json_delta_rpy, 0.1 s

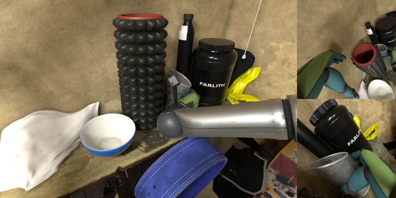R 674 95 73, 81 54 -25, 55 -83 -1, 85, tips 15 0 125, 21 101 126, 4 98 125, -13 98 121, -28 97 106. L 473 245 433, 0 0 -100, -99 -16 0, 96, tips 15 12 123, 21 -106 124, 4 -106 125, -13 -107 122, -28 -104 102. Camera 135 29 374, 81 27 -52, 32 -95 0

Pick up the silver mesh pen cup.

{"right": {"position": {"x": -4.3, "y": -3.7, "z": 6.4}, "rotation": {"roll": 0.2, "pitch": 0.1, "yaw": 0.0}, "grip": 0.72, "index": {"index_x": -0.4, "index_y": -1.8, "index_z": 0.0}, "middle": {"middle_x": 0.0, "middle_y": -1.3, "middle_z": 0.0}, "ring": {"ring_x": 0.0, "ring_y": -0.9, "ring_z": 0.4}}}
